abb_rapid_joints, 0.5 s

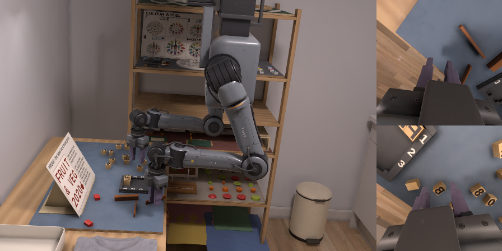R joints -7 -5 -3 105 -30 -100 -31, 377 -162 79, -1 0 -100, 89 -45 -1, 42. L joints -30 5 -7 125 4 -94 44, 256 218 82, 0 0 -100, 63 -78 0, 26. Torso joints 641. Base. Camera 158 1669 920, -1 -94 -33, -100 -2 8
T_ROB_R: MoveAbsJ [-7.2,-4.8,-3.2,105.2,-29.6,-99.9,-31.1], vmax, fine, tool0;
T_ROB_R: g_MoveTo 41.9;
T_ROB_L: MoveAbsJ [-30.3,4.5,-7.5,124.7,3.6,-93.9,44.1], vmax, fine, tool0;
T_ROB_L: g_MoveTo 25.7;
Set_torso [641.1];
Set_base [0.0,0.0,0.0];

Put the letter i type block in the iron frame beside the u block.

T_ROB_R: MoveAbsJ [-10.7,-5.2,9.4,108.7,-24.7,-98.3,-30.4], vmax, fine, tool0;
T_ROB_L: MoveAbsJ [-30.3,4.6,-7.5,124.7,3.6,-93.9,44.2], vmax, fine, tool0;
Set_base [-0.1,0.2,0.0];
